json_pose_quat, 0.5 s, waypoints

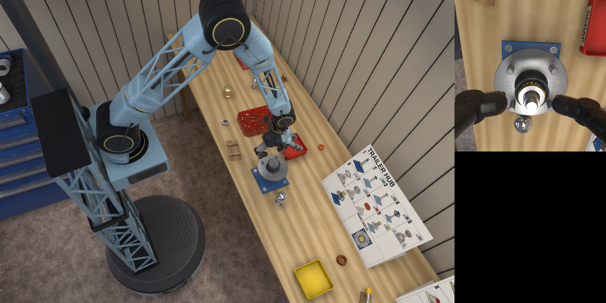R 615 -154 1037, 2 0 -100, 100 -8 2, 48, tips 0 -37 158, 30 125 157, 0 34 160, -30 122 159. Base. Camera 73 -709 2212, 26 46 -85, 89 -45 3
{"arm": {"position": [0.615, -0.154, 1.037], "rotation": [0.004, 0.736, 0.677, 0.007], "gripper": 0.048, "thumb": [0.000, -0.037, 0.158], "index": [0.030, 0.125, 0.157], "middle": [0.000, 0.034, 0.160], "ring": [-0.030, 0.122, 0.159]}, "base": [0.000, 0.000, 0.000]}

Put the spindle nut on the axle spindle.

{"arm": {"position": [0.593, 0.031, 1.011], "rotation": [0.001, 0.536, 0.844, 0.001], "gripper": 0.049, "middle": [0.000, 0.035, 0.160], "ring": [-0.030, 0.125, 0.156]}}
